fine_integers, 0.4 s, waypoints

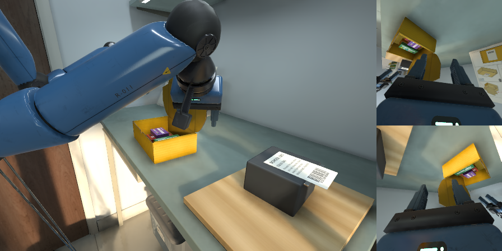R 541 -236 163, 41 50 -76, -78 63 -1, 61. L 549 219 163, 39 -51 -76, 80 60 1, 60. Base. Camera 300 -582 298, 49 80 -34, 86 -52 1
54056,-23599,16342,-10738,22303,3853,6106,54875,21934,16292,11070,22192,-3974,5958,0,0,0

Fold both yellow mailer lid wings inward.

54896,-23632,15859,-10751,22380,3924,6106,55721,21881,15827,11072,22283,-4018,5958,348,-11,0
